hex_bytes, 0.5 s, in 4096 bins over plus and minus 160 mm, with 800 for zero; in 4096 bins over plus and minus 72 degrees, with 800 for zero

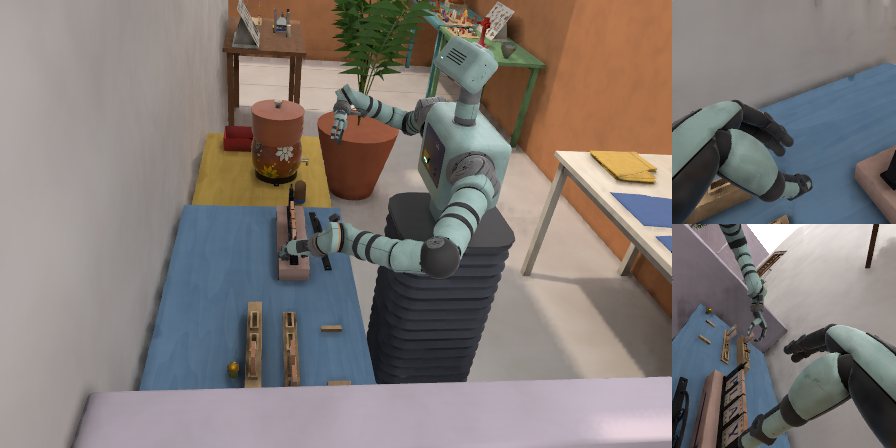R 76 791 1721, -12 85 -52, -19 -53 -83, 81, tips 13 -10 103, 18 89 104, 3 90 105. L -33 916 1203, -8 84 54, 99 2 12, 33, tips 13 -17 105, 18 -62 105, 3 -62 105. Base. Camera 1113, 5 55 83, 100 -9 0

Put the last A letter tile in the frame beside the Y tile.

8028048018008008000008008008008008008008008008002E77CB4CC7F47E67EE971800800800800800800800800800800800800
